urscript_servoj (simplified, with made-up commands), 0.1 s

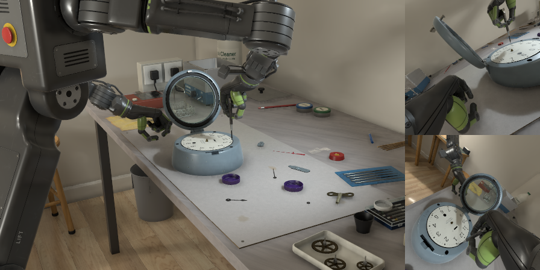R joints 73 61 -98 97 114 -36 -52, 462 -215 131, 3 9 -100, 37 92 9, 0, tips 17 36 106, 19 53 108, 7 45 63, -10 43 56, -22 42 51. L joints 49 40 -96 98 -13 -25 93, 449 45 26, 16 -34 -93, -83 47 -31, 3, tips 17 -34 107, 18 -60 107, 6 -43 74, -10 -40 66, -21 -39 59. Torso joints 472. Base. Camera -638 -989 554, 74 59 -33, 61 -79 -4
right: servoj([1.2788, 1.0625, -1.7021, 1.6851, 1.9832, -0.6330, -0.9125])
right: rq_move(255)
right: set_thumb([0.017, 0.036, 0.106])
right: set_index([0.019, 0.053, 0.108])
right: set_middle([0.007, 0.045, 0.063])
right: set_ring([-0.010, 0.043, 0.056])
right: set_little([-0.022, 0.042, 0.051])
left: servoj([0.8568, 0.7037, -1.6835, 1.7177, -0.2343, -0.4397, 1.6146])
left: rq_move(248)
left: set_thumb([0.017, -0.034, 0.107])
left: set_index([0.018, -0.060, 0.107])
left: set_middle([0.006, -0.043, 0.074])
left: set_ring([-0.010, -0.040, 0.066])
left: set_little([-0.021, -0.039, 0.059])
set_torso([0.472])
set_base([0.000, 0.000, 0.0000])

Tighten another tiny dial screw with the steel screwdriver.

right: servoj([1.1871, 0.9746, -1.5312, 1.5231, 2.0972, -0.9331, -1.2640])
right: set_thumb([0.019, 0.048, 0.100])
right: set_index([0.022, 0.040, 0.100])
right: set_ring([-0.011, 0.043, 0.056])
right: set_little([-0.021, 0.041, 0.052])
left: servoj([0.8577, 0.7041, -1.6839, 1.7181, -0.2333, -0.4393, 1.6146])
left: rq_move(247)
left: set_middle([0.006, -0.043, 0.073])
